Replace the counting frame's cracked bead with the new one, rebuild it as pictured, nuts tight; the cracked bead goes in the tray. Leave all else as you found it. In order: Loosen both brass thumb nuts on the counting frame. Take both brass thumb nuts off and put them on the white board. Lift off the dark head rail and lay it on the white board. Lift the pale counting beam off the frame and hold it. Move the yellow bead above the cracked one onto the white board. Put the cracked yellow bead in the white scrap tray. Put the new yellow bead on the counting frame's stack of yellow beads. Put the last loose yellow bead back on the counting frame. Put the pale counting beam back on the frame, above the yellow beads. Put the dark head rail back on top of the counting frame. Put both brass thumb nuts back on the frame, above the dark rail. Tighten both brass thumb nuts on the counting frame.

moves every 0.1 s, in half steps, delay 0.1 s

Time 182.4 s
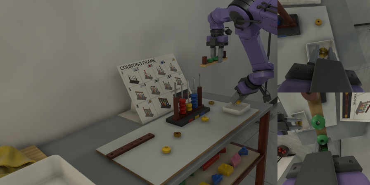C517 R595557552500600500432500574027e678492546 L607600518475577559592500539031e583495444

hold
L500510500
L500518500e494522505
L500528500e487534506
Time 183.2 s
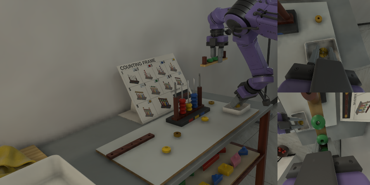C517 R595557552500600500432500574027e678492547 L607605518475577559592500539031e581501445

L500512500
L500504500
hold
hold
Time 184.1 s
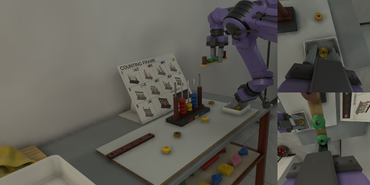C517 R595557552500600500432500574027e678492546 L607607518475576560592500539046e580503445

L504474494
L507450486
L505422478
L503410468
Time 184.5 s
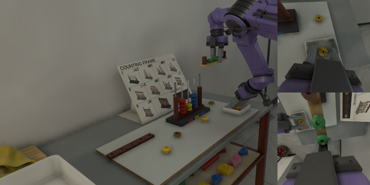C517 R595557552500600500432500574027e678492546 L607603517475576560592500539046e580501444

L481422456500494500500
L459446442500488500500
L429474425500482500500
L408494413500476500500e450474437
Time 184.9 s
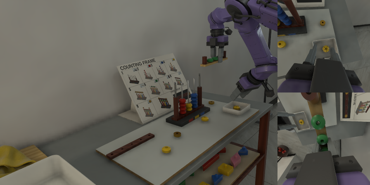C517 R595557552500600500432500574027e678492546 L604592510474576559591500541046e578490438

L395504404500474500500e445482431
L391508399498472501500e445486426
L388508398498472501500
L388510398498472501500
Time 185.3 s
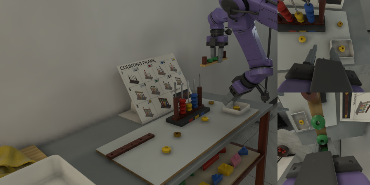C517 R595557552500600500432500574027e678492547 L588592496466576555585499553046e570487427

L388510398500472500500
L388510398500474500500
L390510397500474500500
L389508395498474501500e466498403
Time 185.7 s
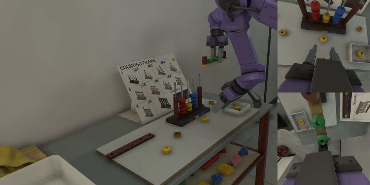C517 R595557552500600500432500574027e678493546 L571593480459576549576499565046e563485414

L390508397498472501500
L390508397498472501500
L388510398500472500500
L390510397500472500500
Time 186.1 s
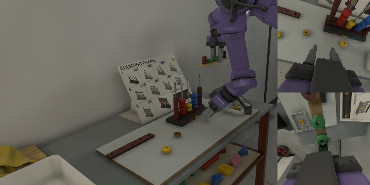C517 R595557552500600500432500574027e678492547 L554595464452577543566500575046e558484399

L390510397500472500500e493506401
L390508397499472503500e498508406
L389508395499472503500
L392510398498474501500
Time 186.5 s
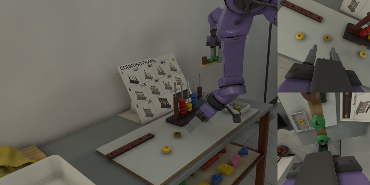C517 R595557552500600500432500574027e678493547 L536596449446577536555500584046e556485383

L404508408500476500500
L419506423500480500500
L445504449
L468502471498492501500
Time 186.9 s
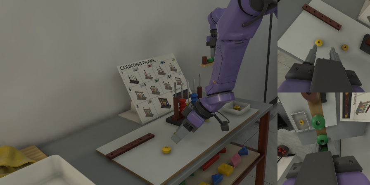C517 R595557552500600500432500574027e678493546 L522597435443577529544499590046e557486372

hold
L496500495
hold
hold
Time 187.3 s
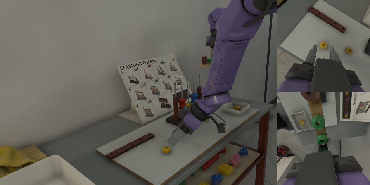C517 R595557552500600500432500574027e678493546 L519598432442577527542500591046e558486371

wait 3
L491512504
L480526509
L471540514
L464546517
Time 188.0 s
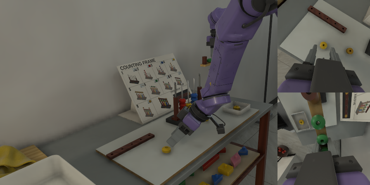C517 R595557552500600500432500574027e678493546 L518599433442577527542500591046e557487372

L466546516
L469542514
L479530512502500499500
hold
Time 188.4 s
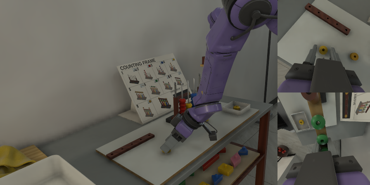C517 R595557552500600500432500574027e678493546 L513606435442577527542500591046e553493376

hold
hold
hold
L500498500501500502460
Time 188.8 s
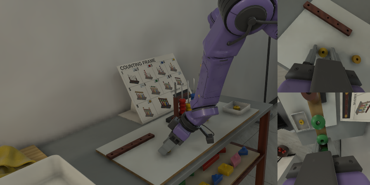C517 R595557552500600500432500574027e678493546 L511608436442577527542500591046e552495377

L500500500500500500460e498504492
L500500500500500500471
hold
L500496500
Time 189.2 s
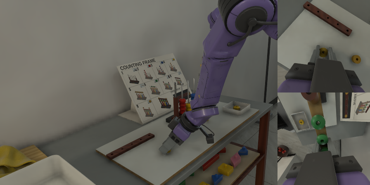C517 R595557552500600500432500574027e678492546 L511608436442577527542500591029e552496376

L500474500
L503450501
L509426514500502500500
L518414529500506500500
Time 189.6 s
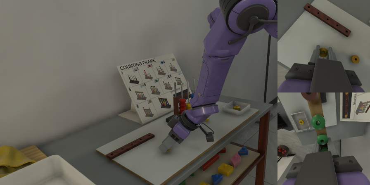C517 R594557552500600500432500574027e678492547 L511606436442577527542500591029e553494375

L532410558500512500500
L545412581498518501500
L556414600498522501500e540432552
L562416608500524500500e543436555
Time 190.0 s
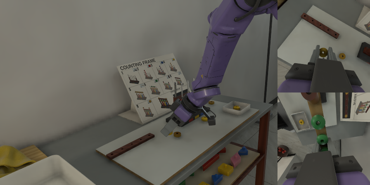C517 R595557552500600500432500574027e678492547 L515592443443576530546499589029e558482378

L564416612500526500500e548440555
L564416613500526500500
L564416613500526500500
L564416613500526500500
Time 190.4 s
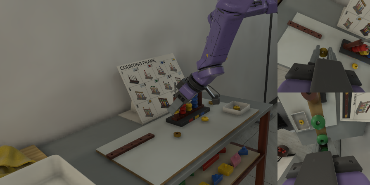C517 R595557552500600500432500574027e678493546 L524579460447577537557500582029e565473387

L565418615502526499500
L565422615502526499500e567456561
L562434623502522499500e558470568
L559450629500516500500e545488576
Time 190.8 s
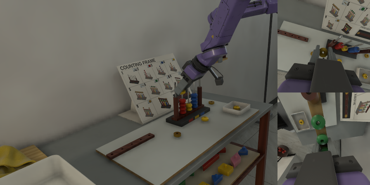C517 R595557552500600500432500574027e678492546 L534566477453576544568500573029e576464397

L553472636500510500500e531508589
L549490636
L542502622
L533506597
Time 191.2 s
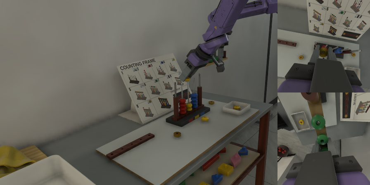C517 R595557552500600500432500574027e678492546 L543560498456577547573501568029e582463410

L521504563
L510502535
hold
hold
